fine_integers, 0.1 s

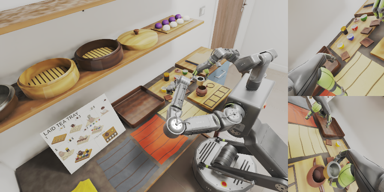R 367 -94 164, 0 0 -100, 83 55 0, 54, tips 15 12 124, 24 80 125, 6 81 125, -10 43 56, -22 42 51. L 421 171 145, 0 0 -100, -94 34 1, 96, tips 15 12 123, 24 -106 124, 7 -106 126, -10 -40 66, -22 -39 59. Base. Camera -74 903 939, 56 -50 -66, -73 -67 -11
36689,-9378,16416,-14892,-27658,-17,5372,1513,1165,12425,2367,7984,12539,625,8088,12510,-1006,4312,5576,-2197,4216,5074,42055,17074,14537,18035,-25714,-93,9600,1497,1236,12296,2359,-10575,12411,670,-10637,12558,-996,-4035,6558,-2157,-3914,5899,0,0,0

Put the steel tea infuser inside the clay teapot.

34505,-8814,16232,-14486,-27770,20,3876,1605,2662,12244,2279,7260,12490,626,7389,12396,-1018,4337,5565,-2126,4131,5141,42056,17078,14569,18071,-25712,-92,9600,1503,1234,12308,2362,-10595,12480,676,-10640,12559,-1008,-4058,6490,-2135,-3916,5912,1,-1,1
